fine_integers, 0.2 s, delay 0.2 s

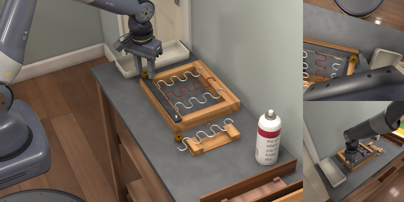R 528 58 69, 0 1 -100, -49 87 0, 35. Camera 44 -1121 985, 30 72 -63, 90 -44 -7
52802,5845,6857,-7923,30338,93,3474

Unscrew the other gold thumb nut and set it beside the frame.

52844,5886,6946,7079,30590,92,3474
